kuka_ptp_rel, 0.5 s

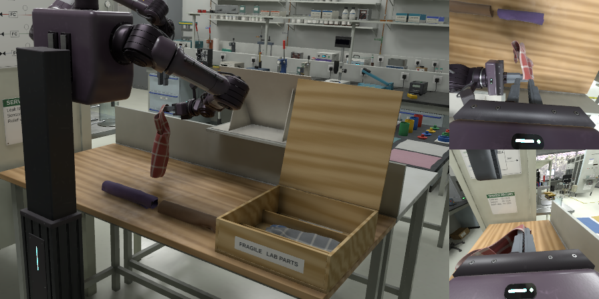R joints 56 38 -80 87 -21 36 48, 502 65 1155, -2 98 -17, 100 2 0, 2. L joints 136 15 -127 102 -58 38 -5, 469 60 1267, -1 0 -100, -2 100 0, 16. Torso joints 941. Base. Camera -943 -1225 1544, 79 55 -28, 58 -82 4

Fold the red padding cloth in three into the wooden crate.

R: PTP_REL {A1 3.39, A2 3.02, A3 -0.27, A4 4.45, A5 -4.06, A6 -4.46, A7 1.93}
R: GRIP(0.0)
L: PTP_REL {A1 0.20, A2 4.60, A3 0.05, A4 2.03, A5 0.03, A6 -0.94, A7 2.37}
L: GRIP(21.1)
